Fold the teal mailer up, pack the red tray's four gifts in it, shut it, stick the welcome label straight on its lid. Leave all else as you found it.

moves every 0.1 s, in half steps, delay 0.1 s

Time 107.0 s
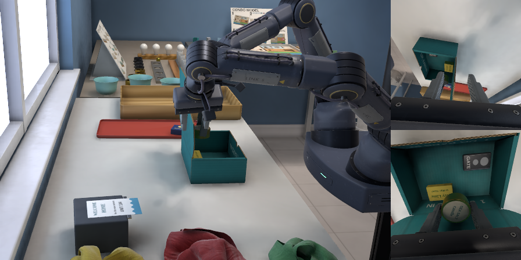C519 R508619589486599498515500401053e577535632 L502598545497582557402508483045e583555517

R507542459
R503568480
R502582495
R502578503
R502556503
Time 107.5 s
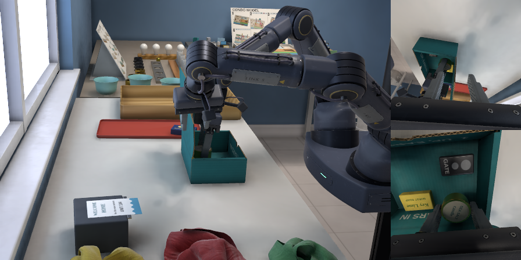C519 R509636581486599498515500401053e573542625 L502598545497582557402508483045e582555517

R502540503
R501530502500500500510
R501516502500500500509
hold
hold
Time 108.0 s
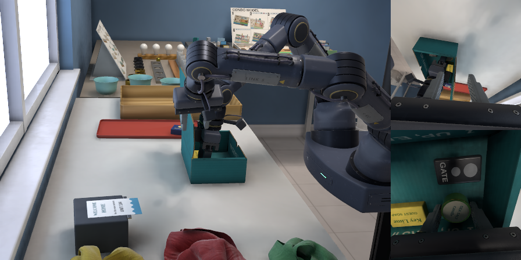C519 R509643581486599498514500401053e571545623 L502598545497582557402508483045e583555517

hold
hold
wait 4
R500498504
hold
hold
